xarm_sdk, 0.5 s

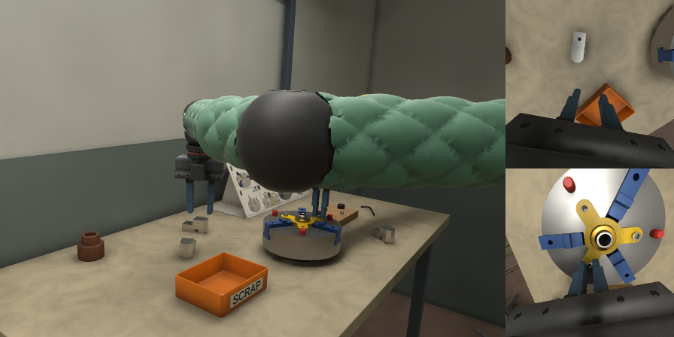R 691 49 106, 0 1 -100, 99 15 0, 12. L 850 351 151, 0 0 -100, -87 -50 0, 35. Base. Camera 208 1048 451, 57 -80 -21, -81 -59 5
right.set_servo_cartesian([690.9, 49.1, 106.1, -180.0, -0.4, 98.6])
right.set_gripper_position(89)
left.set_servo_cartesian([850.0, 351.2, 150.6, 179.8, -0.1, -60.0])
left.set_gripper_position(267)
base.move(0.0, 0.0, 0.0)

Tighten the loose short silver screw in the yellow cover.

right.set_servo_cartesian([691.4, 48.7, 105.9, -179.9, -0.2, 98.3])
right.set_gripper_position(205)
left.set_servo_cartesian([849.7, 351.1, 150.5, 179.8, -0.1, -60.0])
